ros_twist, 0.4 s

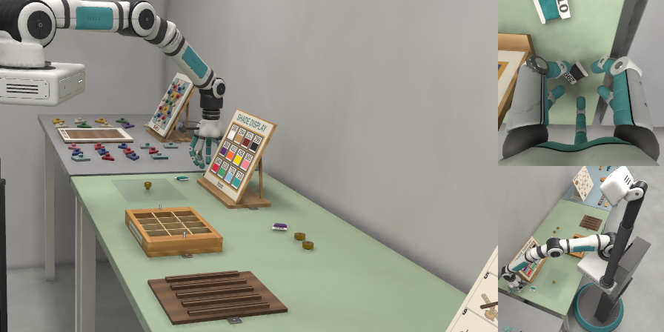R 510 543 906, 0 0 -100, 52 85 0, 61, tips 0 -39 146, 37 -12 146, 22 31 147, -23 31 147, -37 -12 146. Base. Camera 557 -1706 1394, 4 98 -21, 100 -3 6

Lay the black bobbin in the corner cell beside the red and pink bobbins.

twist: {linear: {x: 0.001, y: -0.001, z: -0.063}, angular: {x: 0.00, y: 0.00, z: 0.00}}
gripper: {position: 0.064}
thumb: {thumb_x: 0.000, thumb_y: 0.000, thumb_z: 0.000}
index: {index_x: 0.000, index_y: 0.000, index_z: 0.000}
middle: {middle_x: 0.000, middle_y: 0.000, middle_z: 0.000}
ring: {ring_x: 0.000, ring_y: 0.000, ring_z: 0.000}
little: {little_x: 0.000, little_y: 0.000, little_z: 0.000}
cmd_vel: {linear: {x: 0.000, y: 0.000}, angular: {z: 0.000}}
